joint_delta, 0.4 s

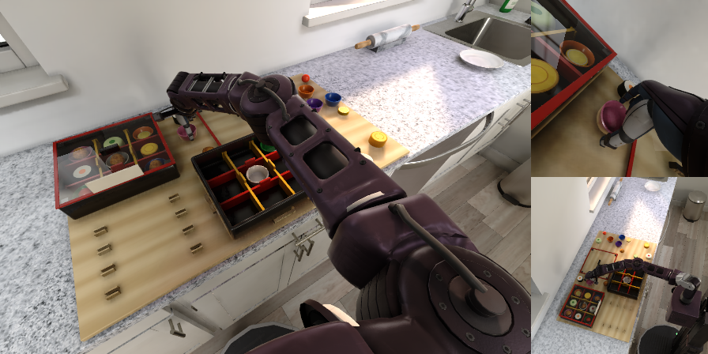R joints 88 15 -112 41 84 -41 36, 715 -128 948, 0 0 -100, 100 0 0, 45, tips 13 0 105, 12 78 105, 6 36 62, -8 34 55, -18 33 50. Torso joints 705. Base. Camera 116 -41 1420, 53 -32 -79, -52 -85 0

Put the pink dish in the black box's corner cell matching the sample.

R500500500500500500500490t500507500i500491500m500500500r500500500l500500500 B500500500
